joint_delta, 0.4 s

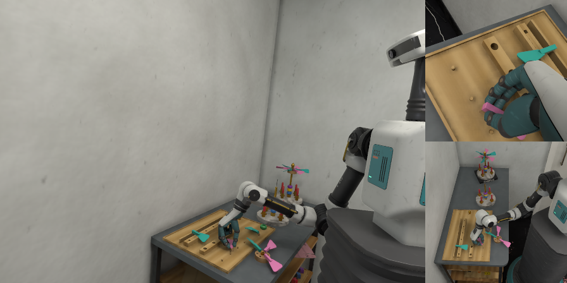R joints 5 15 105 25 -86 10, 425 -261 32, -25 21 -94, 97 2 -25, 6, tips 15 36 124, 24 56 125, 6 57 125, -10 40 62, -21 39 56. Torso joints 457. Base. Camera 476 674 545, 6 -99 -12, -99 -7 9

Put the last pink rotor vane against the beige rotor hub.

R500500503500497501494t501510497i499494498m499495498r500500497l500501497 B500500500
